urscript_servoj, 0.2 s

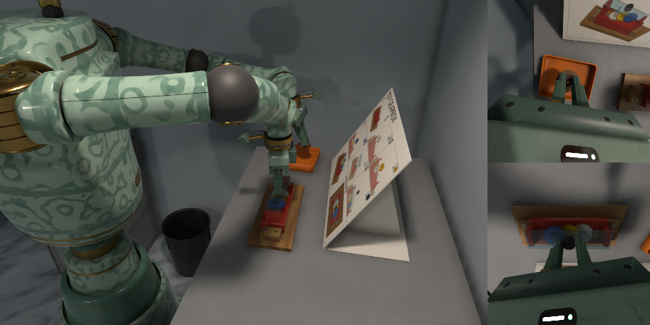R joints 99 5 -120 76 120 -73 97, 503 -19 94, 0 0 -100, 16 99 0, 23. L joints 71 33 -73 64 -131 72 -21, 647 239 81, 32 -17 -93, -51 -86 -1, 12. Torso joints 320. Base. Camera 350 -767 623, 8 86 -51, 99 -12 -6
servoj([1.7361, 0.0930, -2.0935, 1.3313, 2.0966, -1.2675, 1.6937]) # right
rq_move(201) # right
servoj([1.2418, 0.5786, -1.2682, 1.1214, -2.2852, 1.2566, -0.3732]) # left
rq_move(226) # left
set_torso([0.320])
set_base([0.000, 0.000, 0.0000])

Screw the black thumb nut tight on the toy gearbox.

servoj([1.7238, 0.0972, -2.0761, 1.3266, 2.0866, -1.2843, 1.6031]) # right
rq_move(150) # right
servoj([1.2419, 0.5778, -1.2681, 1.1196, -2.2846, 1.2564, -0.3743]) # left
rq_move(255) # left
set_base([0.000, 0.000, 0.0001])
